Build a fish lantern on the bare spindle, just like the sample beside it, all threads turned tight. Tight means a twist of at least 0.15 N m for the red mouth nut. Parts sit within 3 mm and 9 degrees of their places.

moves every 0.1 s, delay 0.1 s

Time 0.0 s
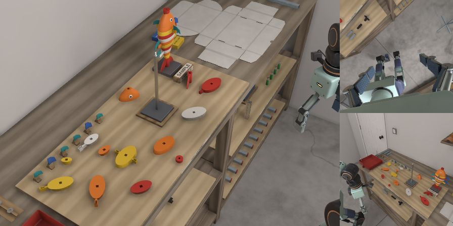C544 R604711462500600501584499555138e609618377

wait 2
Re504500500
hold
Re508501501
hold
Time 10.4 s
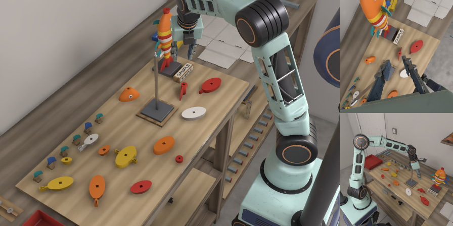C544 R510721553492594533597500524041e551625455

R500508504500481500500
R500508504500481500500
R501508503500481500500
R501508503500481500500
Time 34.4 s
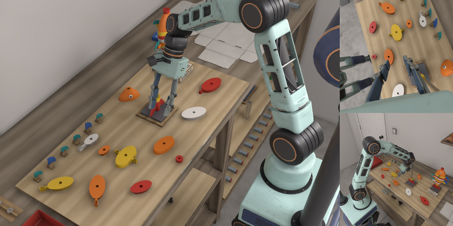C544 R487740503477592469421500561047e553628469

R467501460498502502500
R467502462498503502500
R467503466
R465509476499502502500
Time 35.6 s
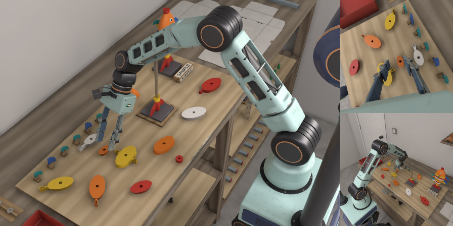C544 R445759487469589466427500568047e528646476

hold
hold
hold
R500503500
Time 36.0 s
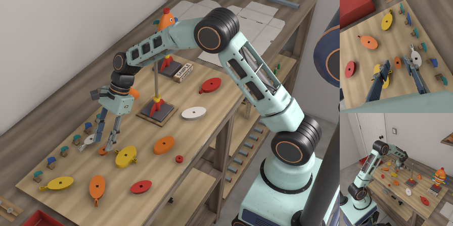C544 R444760487468588466427500568047e528646476

R500507500
R500510500
R500512501
R501513501
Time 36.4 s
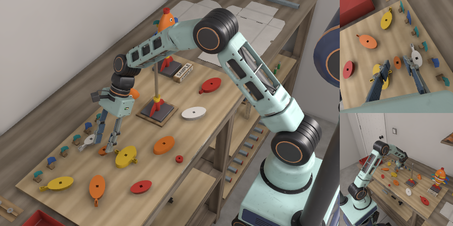C544 R444763487468588466427500568047e527648477

R501512500
R500508500
R500504500
R500502500
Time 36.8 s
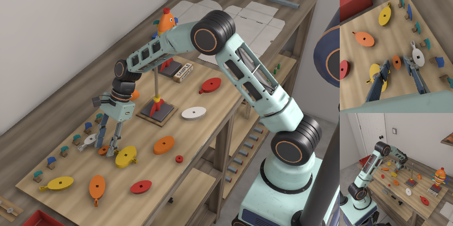C544 R444767487468588466427500568047e526650478

hold
hold
R500500500500501500473
hold
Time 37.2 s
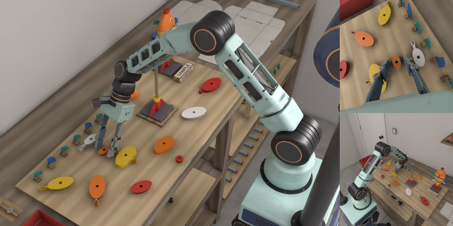C544 R444768487468588466427500568047e526650479

hold
hold
hold
hold
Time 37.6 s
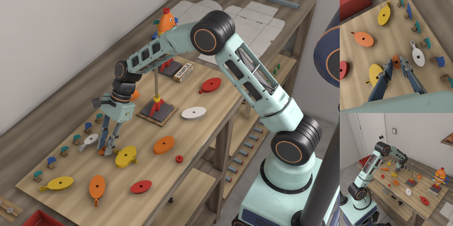C544 R444768487468588466427500569025e526649478

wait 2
R500496500e500498496
R500491500e501495494
R500484500500501500500
R501478501500504500500
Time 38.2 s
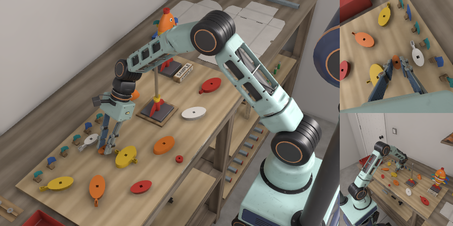C544 R444765487467588466428500569024e527647476

R502475502500508500500
R502473503500512500500
R502475504500515500500
R503475505500517500500
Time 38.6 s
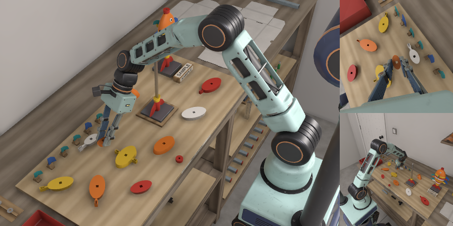C544 R445754488463588472438499579024e533640471

R503476505500518500500
R503476504500519499500
R504476505500519499500
R504476505500518500500
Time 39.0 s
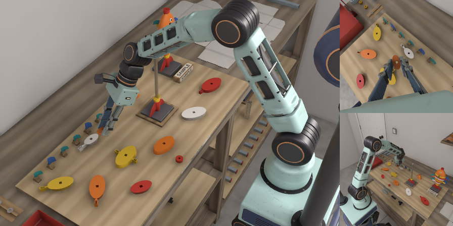C544 R446745490457588481459499591024e538634465

R503476504500518500500
R503476504500518500500
R503476505500518500500
R504476505500519500500
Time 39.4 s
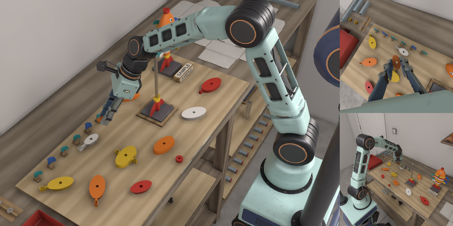C544 R448733492453588495489499599024e547627455

R504477505500519499500
R503476505500519499500
R503475505500519500500
R504476505500518500500
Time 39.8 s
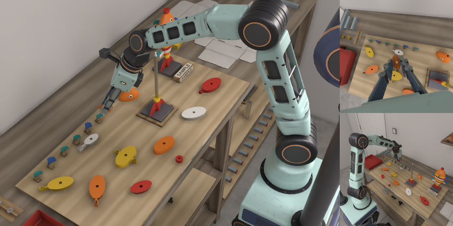C544 R449722494454588508517500599024e552624448

R504476505500518500500
R503477505500519500500
R503476505500519500500
R504477505500519500500
